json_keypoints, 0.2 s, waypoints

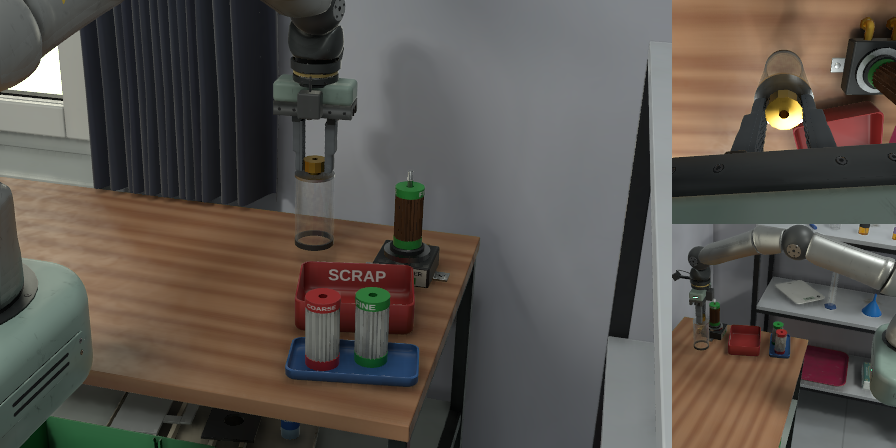R 742 -97 855, 0 0 -100, 9 -100 0, 31. Base. Camera -535 -497 1336, 88 25 -40, 28 -96 2
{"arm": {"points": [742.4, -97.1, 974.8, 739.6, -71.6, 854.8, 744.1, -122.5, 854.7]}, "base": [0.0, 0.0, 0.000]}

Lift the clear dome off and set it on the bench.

{"arm": {"points": [741.9, -97.6, 945.2, 741.5, -87.5, 825.2, 741.2, -107.5, 825.2]}, "base": [-0.1, 0.0, 0.000]}
